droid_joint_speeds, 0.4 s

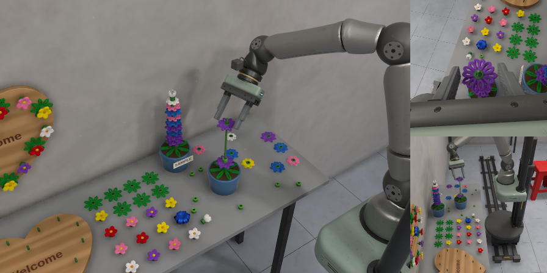R joints -1 17 21 101 43 68 74, 446 295 271, -22 67 -71, 95 31 0, 57. Torso joints 399. Camera -311 879 1050, 62 -42 -66, -55 -83 1

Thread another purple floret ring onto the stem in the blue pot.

[0.07, 0.25, 0.11, 0.26, 0.04, -0.40, -0.32, 0.54, 0.000]
